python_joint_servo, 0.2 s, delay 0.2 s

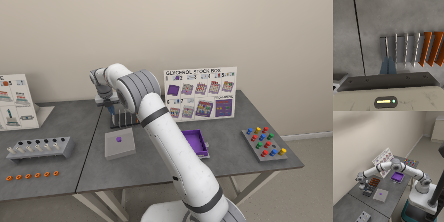R joints -33 47 66 0 67 25, 623 369 881, -1 0 -100, 14 -99 0, 0. Torso joints 402. Base. Camera 6 140 1439, 73 -9 -68, -12 -99 0
arm.servo_j([-0.578, 0.825, 1.150, 0.002, 1.173, 0.439])
arm.gripper.move(0.000)
torso.move(0.402)
base.move(0.000, 0.000, 0.000)

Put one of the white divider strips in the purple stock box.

arm.servo_j([-0.505, 0.614, 1.466, -0.002, 1.060, 0.099])
